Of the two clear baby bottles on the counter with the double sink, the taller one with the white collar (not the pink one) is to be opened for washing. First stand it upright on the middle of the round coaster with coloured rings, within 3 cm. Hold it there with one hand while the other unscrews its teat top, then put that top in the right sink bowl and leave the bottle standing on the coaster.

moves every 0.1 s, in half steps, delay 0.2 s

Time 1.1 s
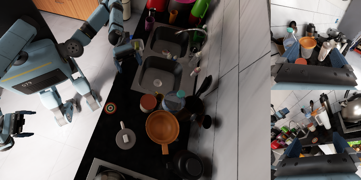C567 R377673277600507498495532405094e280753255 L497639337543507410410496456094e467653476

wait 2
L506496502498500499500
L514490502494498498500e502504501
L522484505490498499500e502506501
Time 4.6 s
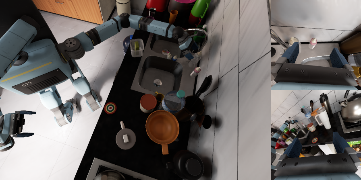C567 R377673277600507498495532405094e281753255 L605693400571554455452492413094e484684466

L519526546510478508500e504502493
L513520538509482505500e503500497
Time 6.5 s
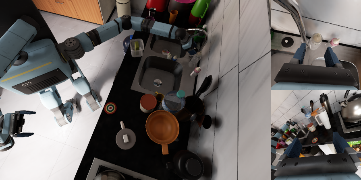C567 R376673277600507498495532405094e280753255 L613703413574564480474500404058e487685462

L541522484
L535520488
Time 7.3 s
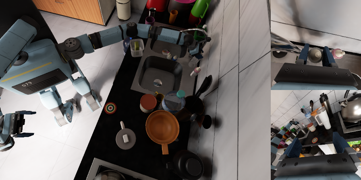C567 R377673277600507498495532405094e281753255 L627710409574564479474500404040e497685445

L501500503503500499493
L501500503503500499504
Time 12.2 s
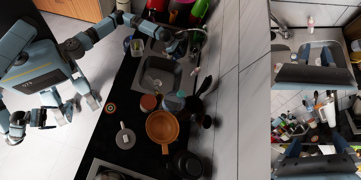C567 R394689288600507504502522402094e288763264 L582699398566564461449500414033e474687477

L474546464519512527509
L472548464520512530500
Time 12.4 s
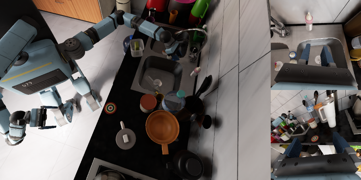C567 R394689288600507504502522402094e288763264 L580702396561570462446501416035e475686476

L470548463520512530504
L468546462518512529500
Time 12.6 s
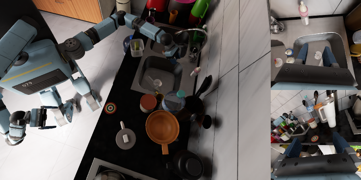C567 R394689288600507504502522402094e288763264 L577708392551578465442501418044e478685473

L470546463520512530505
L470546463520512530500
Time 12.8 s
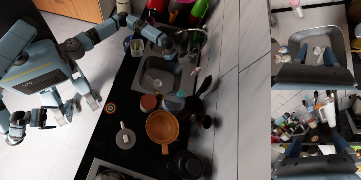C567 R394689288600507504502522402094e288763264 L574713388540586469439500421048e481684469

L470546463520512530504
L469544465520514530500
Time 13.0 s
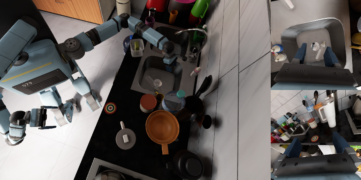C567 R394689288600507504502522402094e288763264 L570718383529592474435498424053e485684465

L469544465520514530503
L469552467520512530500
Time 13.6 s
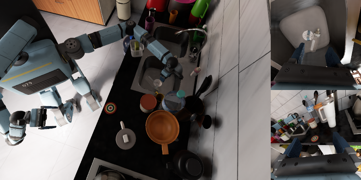C567 R394689288600507504502522402094e288763264 L560735372492600494426490433063e495686448

L488572498512508516500
L491560501507506511500
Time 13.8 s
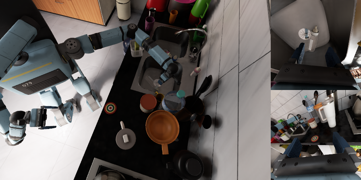C567 R394689288600507504502522402094e288763264 L557744370482598501425486436063e498688442

L493548502506504508500
L496534501504502506500
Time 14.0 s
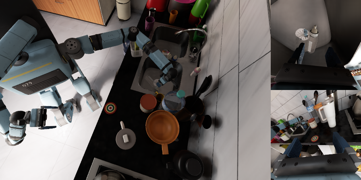C567 R394689288600507504502522402094e288762264 L556753369475597506424484437063e499690438

L497524501
hold
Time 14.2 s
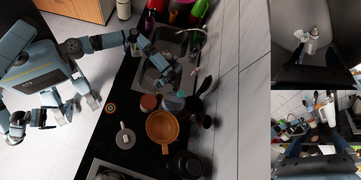C567 R394689288600507504502522402094e288762264 L555758370472596508423483438063e500691436

L500502500500500500500
hold
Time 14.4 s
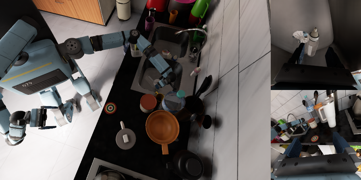C567 R394689288600507504502522402094e288762264 L555761370471595509423483438063e500692435

hold
L497522501500498500503e504498495
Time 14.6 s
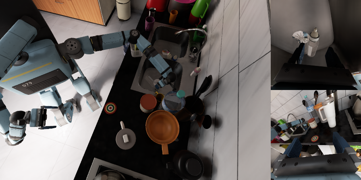C567 R394689288600507504502522402094e288762264 L555761370471595509423483438063e500692435

L496546501e503502490
L494558498500498500500e505508485
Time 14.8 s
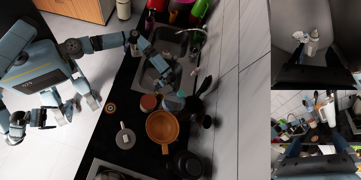C567 R394689288600507504502522402094e288763264 L555762370471595509423483438063e500692435

L493562502
L491554503500498500500
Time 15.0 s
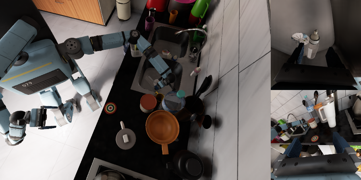C567 R393689288600507504502522402094e288763264 L554767370471595509424483437066e501692433

L491546503
L495536503
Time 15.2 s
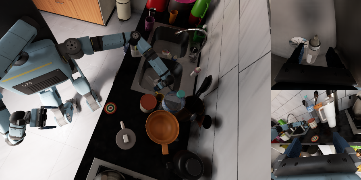C567 R394689288600507504502522402094e288762264 L553774370471595509424483437066e501693432

L497526501
L497514501
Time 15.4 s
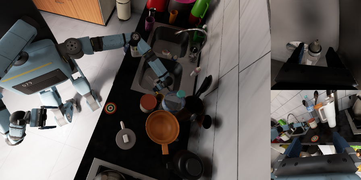C567 R394689288600507504502522402094e287762264 L552779370470595509425483436066e501695431

hold
hold
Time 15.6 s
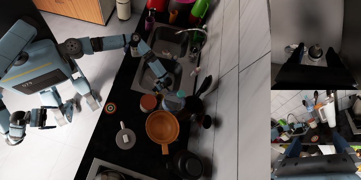C567 R394689288600507504502522402094e287762264 L552782371470595509425483436066e501695430

L501498498500500500468
hold
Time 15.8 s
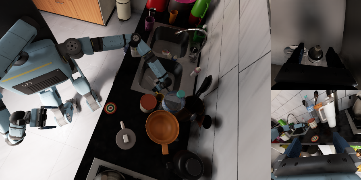C567 R394689288600507504502522402094e287762264 L552783371470595509425483436066e501696430

hold
hold
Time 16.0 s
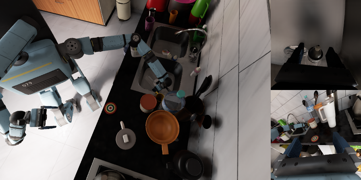C567 R394689288600507504502522402094e287762264 L552782370470595509425483436055e501696430

hold
hold
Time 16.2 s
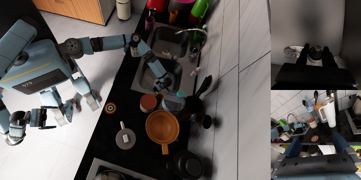C567 R394689288600507504502522402094e287762264 L552782370470595509425483436039e501696430

R507506504498500499500 L498476499495504503493
R512512508498498499500 L499446497488510505504
R515516511498498499500 L498422499484514505500
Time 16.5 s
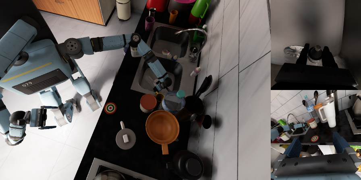C567 R394689288600507504502522402094e287762264 L552782370470595509425482437039e502696430

R519518512496498501500 L498410499483518507500
R520520515496498501500 L499402497480520508500
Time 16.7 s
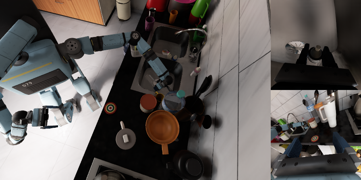C567 R395690289600507505503521402094e288763265 L552774370469595505422477442039e501694433

R522522516496496501500 L497400495478520510500
R524522516496496501500 L492402493477522512500
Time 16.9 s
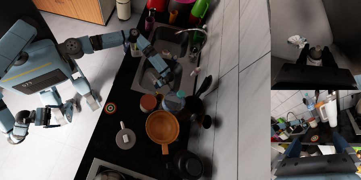C567 R398692291600507505504519402094e289764266 L552764370467594500419472449039e500691437

R526524517494498498500 L486410491475522511500
R528526517494498498500 L481426488475522511500
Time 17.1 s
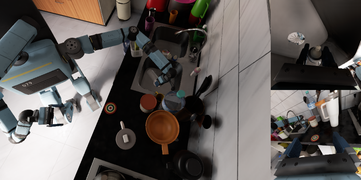C567 R400695292599508507505517402094e290765268 L551752369463593495416465459039e499690440

R528526517496496501500 L477436486475524511500
R528526517496496501500 L476442484475524511500
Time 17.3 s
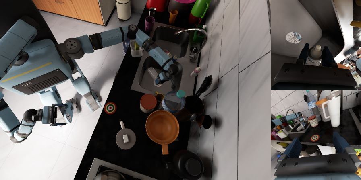C567 R403698294599507507506515401094e291766269 L549743368459591489414458470039e498688442

R527526519494496500500 L476444484475524511500
R528528517 L473446485476524509500
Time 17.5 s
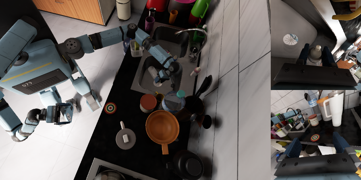C567 R407701296599508509507513401094e292767271 L547736366454588485414452483039e497687444

R528526517496498501500 L473444485476522509500
R526526517494496500500e508502502 L475444486475522511500
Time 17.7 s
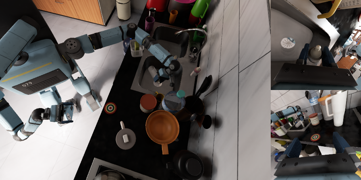C567 R410704298599508510509511401094e293768272 L544730365450584481415448496039e497687444

R526526517e508500502 L475444486475524511500
R529526516496498501500e510504508 L472446483475524511500
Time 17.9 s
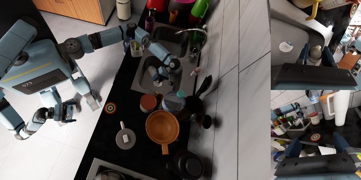C567 R413707301599508510510509401094e295769274 L541723363445581478417445508039e496687445

R530526518494496500500 L470446482475524511500
R529524516 L468450483475524511500
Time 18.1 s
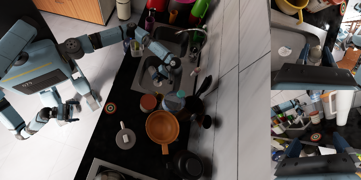C567 R416710302599508511511508401094e295769274 L538717361440576475420444522039e497686445

R527524515496498499500 L463456479475522511500
R527524513496496499500 L457460476475522511500
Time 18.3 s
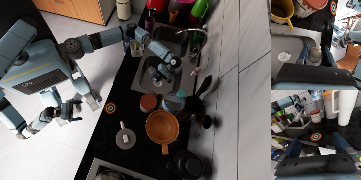C567 R420713304599508512512505401094e297769275 L534711359434571474425443534039e497686444

R525522512497496501500 L452464472475524511500
R525520512497498501500 L447472470474524510500
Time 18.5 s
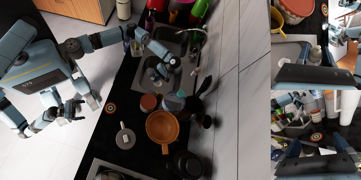C567 R423715306599508513513504401094e298770277 L530706357430566473431445546039e497686444

R523518512496500499500 L441478468474524510500
R522518511 L437480467475522511500
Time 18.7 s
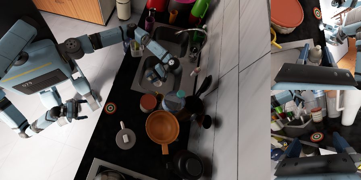C567 R426718307599509515514503401094e300770277 L524702353425560474438447558039e497686443

R520516509497498501500 L432484463476522509500
R521514507 L431488461476524509500
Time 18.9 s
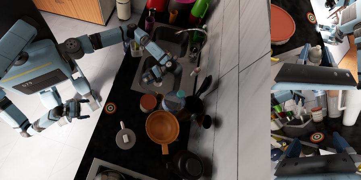C567 R428720309599508514514502401094e301771279 L517700350420555475446452569039e497686443

R519512506 L429490460475524511500
R517512506 L427490459475522511500e509500480
